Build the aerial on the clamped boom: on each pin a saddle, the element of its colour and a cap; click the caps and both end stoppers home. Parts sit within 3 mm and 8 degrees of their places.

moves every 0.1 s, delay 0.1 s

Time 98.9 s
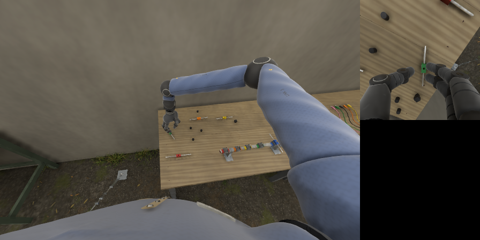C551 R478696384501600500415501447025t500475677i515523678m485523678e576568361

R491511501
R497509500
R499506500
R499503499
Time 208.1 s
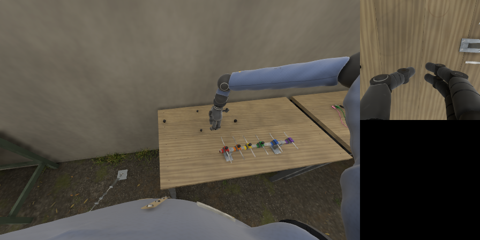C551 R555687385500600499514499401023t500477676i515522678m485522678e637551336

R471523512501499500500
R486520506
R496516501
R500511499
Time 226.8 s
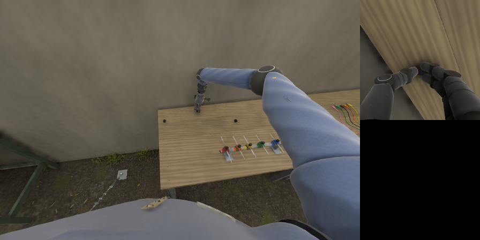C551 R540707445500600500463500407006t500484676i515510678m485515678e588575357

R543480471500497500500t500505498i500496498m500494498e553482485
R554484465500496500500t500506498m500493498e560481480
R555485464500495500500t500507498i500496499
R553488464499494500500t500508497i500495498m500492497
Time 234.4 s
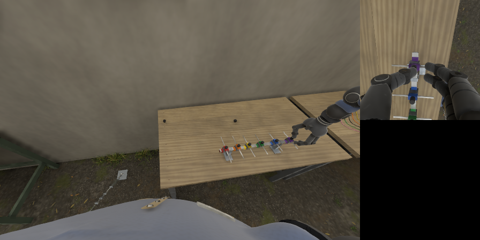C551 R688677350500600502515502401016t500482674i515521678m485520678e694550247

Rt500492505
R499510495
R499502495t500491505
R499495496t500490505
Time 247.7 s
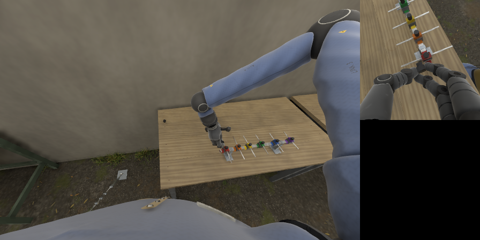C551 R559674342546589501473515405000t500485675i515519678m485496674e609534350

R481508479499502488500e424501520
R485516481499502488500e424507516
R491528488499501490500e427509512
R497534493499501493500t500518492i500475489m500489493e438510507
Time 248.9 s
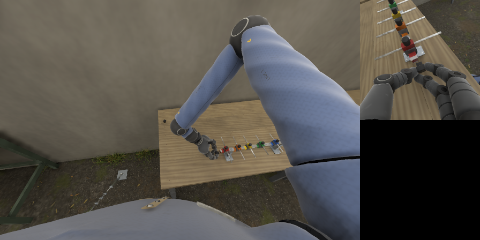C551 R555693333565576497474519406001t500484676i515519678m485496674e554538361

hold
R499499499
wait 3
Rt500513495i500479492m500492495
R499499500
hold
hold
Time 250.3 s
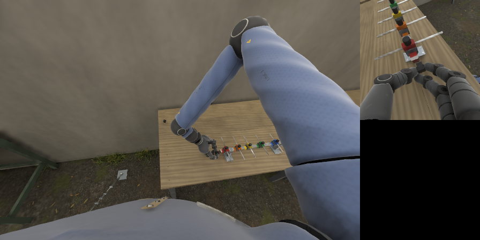C551 R555693334566576498475519405001t500484676i515519678m485496674e555539361

R501499502499499498500
R501499502
R501499502
R502499501500500499500
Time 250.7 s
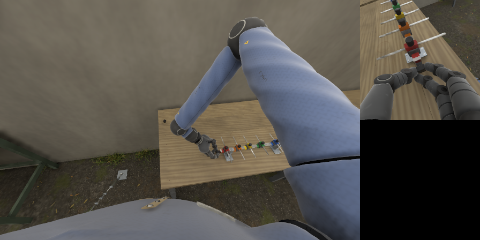C551 R556693335567574498476519405001t500484676i515519678m485496674e553539361

R502499500
R502499500
R502498500
R503498500t500516494i500477490m500490494
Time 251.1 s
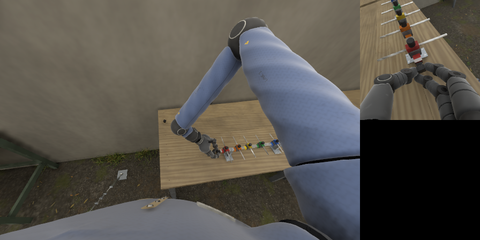C551 R557693335568574498476519405001t500484676i515519678m485496674e554540362

R504499500t500518493i500475489m500488493
R506499500t500520491i500473488m500487492
R507499500
Rt500520491m500486492
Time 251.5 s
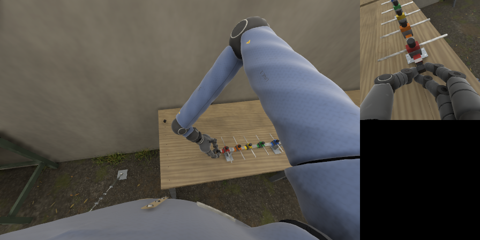C551 R558693336567574498476519405000t500485676i515519678m485496674e555539362

Rt500524488i500477491m500489495
hold
hold
R506501499
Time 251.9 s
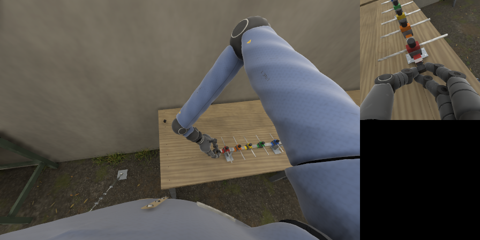C551 R558693336567574498476519405000t500486675i515520679m485496674e556539361

R507503499
hold
R508501500
R509501500
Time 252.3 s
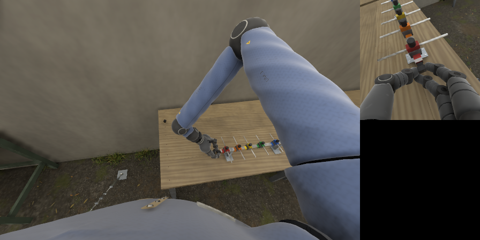C551 R558694336567574498476519405000t500486675i515520679m485496674e556540362

R510501500
hold
hold
R506501499
R501500498
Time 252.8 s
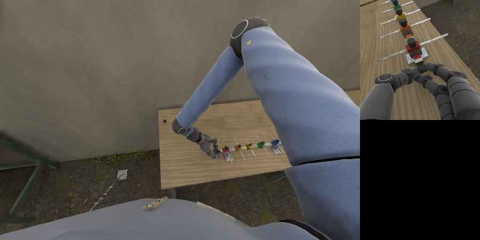C551 R559694336567574497476519405000t500487675i515521679m485496674e556539362

R497500498
R494499497
R493498497t500520490i500476491m500491495
R493498498t500515493i500480493m500495497
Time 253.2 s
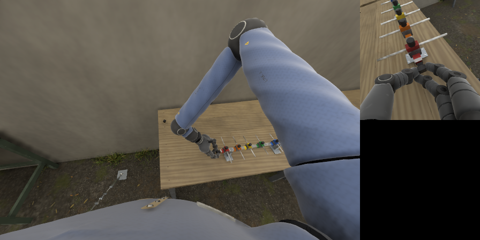C551 R557694335568574498476519405000t500487675i515521679m485495674e553540361

R494498499
hold
hold
hold
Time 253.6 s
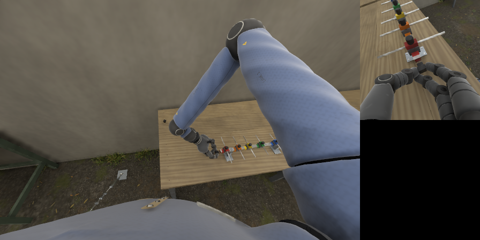C551 R555693335568574498476519405000t500487675i515521679m485496674e552540362

hold
R500498500500501499500
R501497501500501497500
R502497501500502497500
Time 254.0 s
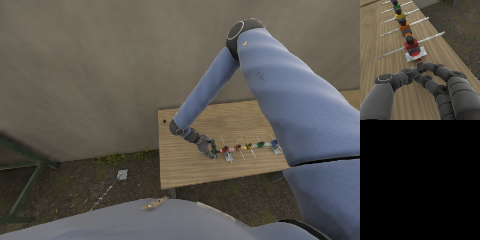C551 R555693335568573497476519405000t500487675i515521679m485496674e552540362

R502497500e496499499
R502498500499501499500e500497500
R502498500
R502499500
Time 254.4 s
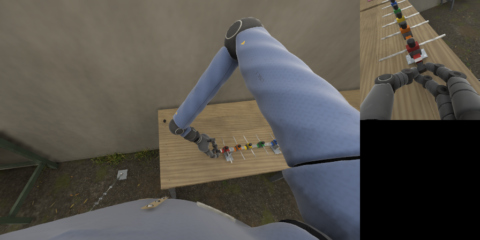C551 R557692336570571496474519405000t500487675i515521679m485496674e551540361

R502499499
R502499499
R502499500
R503499500
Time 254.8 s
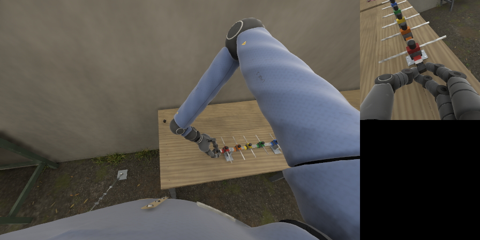C551 R558693336570571495474519405000t500487675i515521679m485496674e552540361

R503498500
hold
hold
Rt500517492i500477492m500493496
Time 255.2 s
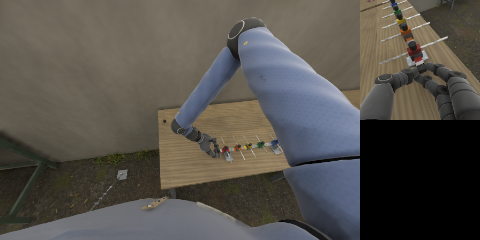C551 R559693336570571495474519405000t500487675i515521679m485496674e553540361

Rt500520490i500475490m500491494
R500498499t500522489i500473489m500489494
R503498500
R505498500
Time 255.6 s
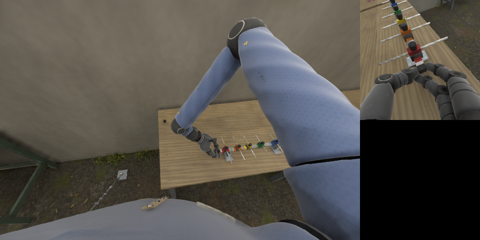C551 R560693336570571495474519405000t500487675i515521679m485496674e553540361

R507498500
R510498501
R511498501
R512498501
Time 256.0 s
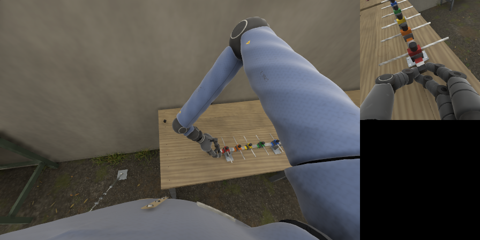C551 R561693336569572495474519405000t500488675i515522679m485497675e556539361

hold
hold
R503498499
R496499499
R495499499
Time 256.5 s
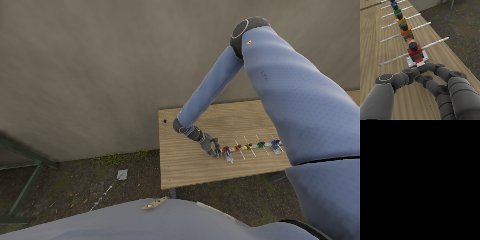C551 R561693336569572495474519405000t500488675i515522679m485497675e556539361

hold
Rt500519490i500475490m500490494
Rt500514493i500479492m500494496
Rt500517492i500477492m500492496
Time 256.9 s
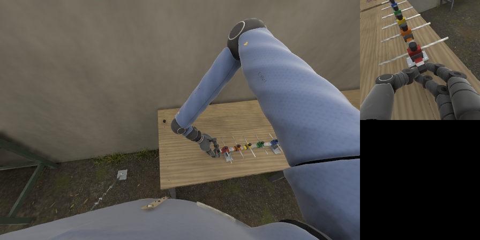C551 R559693336570571495474519405000t500488675i515522679m485496675e553540362

Rt500520490i500475491m500490495
Rt500522488i500473489m500488493
hold
hold
R499499499
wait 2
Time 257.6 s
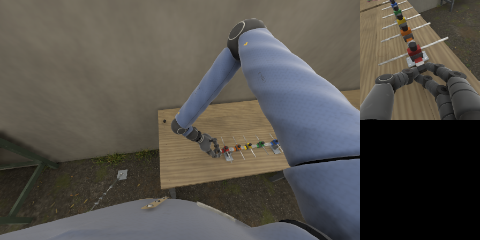C551 R560693336570571495474519405000t500487675i515521679m485496674e553540362

hold
R499499499
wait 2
Rt500521488m500489493
Rt500515492i500481493m500493495
Rt500503498i500494499m500499499
Rt500498500i500501500m500503500
Rt500496500i500502500m500505501
Rt500495500i500503500m500506501
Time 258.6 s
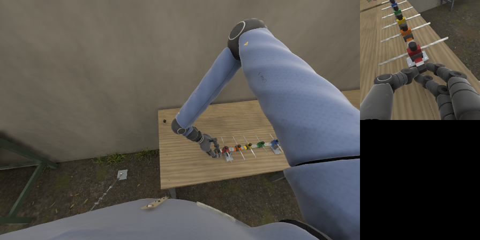C551 R560693336570571495474519405002t500485675i515523680m485497674e553540362

Ri500503499m500506501
Rt500499500
Rt500502500i500501500
R498497499t500496501i500504500m500516503
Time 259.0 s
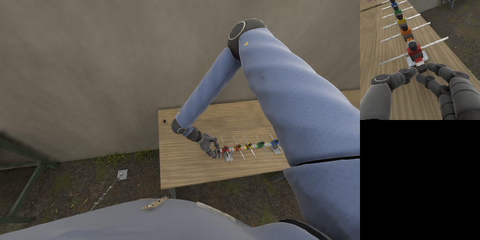C551 R560693336570571495474519405009t500481675i515526679m485501674e554540361

R490490499t500493501i500502500m500527504
R480483503501500501500t500493501i500499499m500523503
R465483515501501505500t500496501i500497499m500511501
R456487527501502511500m500501500
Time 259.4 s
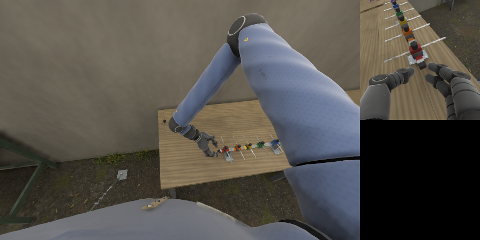C551 R554689337569572496474519405028t500475676i515527679m485525678e552537361

R456493534502504519500e536477496
R459498536503505525500e556478494
R462500537504505529500
R462502536505505530500
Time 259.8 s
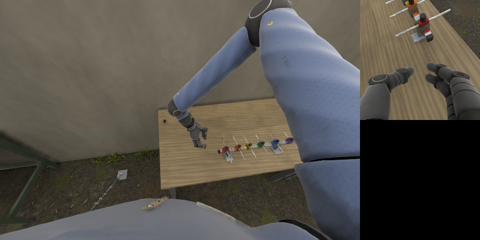C551 R536687352546589495464513408028t500474676i515525678m485524678e563528359

R462502536505505529500
R461502536505505529500e569514488
R461503536506505529500e568520486
R461503536506506530500e565532485
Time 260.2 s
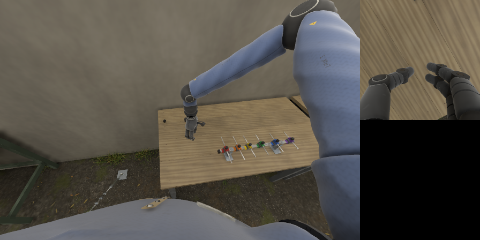C551 R518688367508600498454502411028t500474676i515525678m485524678e589529356

R462504536506506530500e561540484
R463504536506505529500
R462505536507505529500
R461505535507506530500
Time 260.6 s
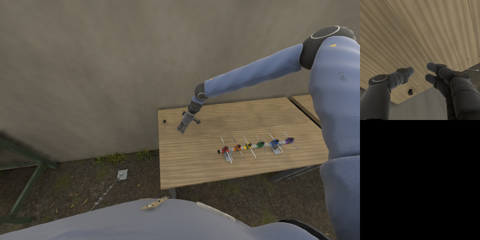C551 R499691384464593508448487415028t500474676i515525678m485524678e615548349

R462506535507506530500e536563482
R462506536508506530500e526566483
R461506536508506529500
R461507535508505527500
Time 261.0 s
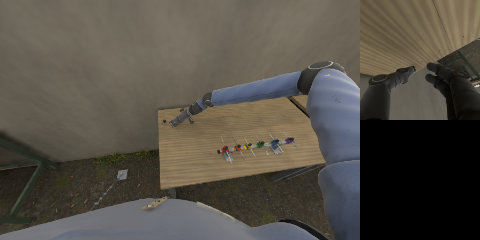C551 R483692398435574518449475418028t500474676i515525678m485524678e624566345

R465507532507504521500
R470507527505503513500e485542499
R479509517503502507500e484526502
R487510509
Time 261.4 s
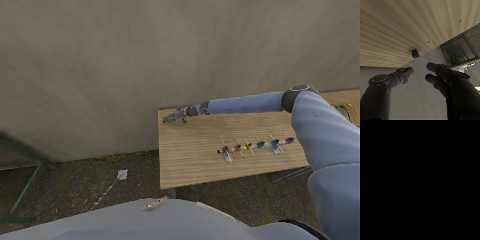C551 R469694411420554525453469418028t500474676i515525678m485524678e621588342

R495511502
R498508500
R500505499
R499503499
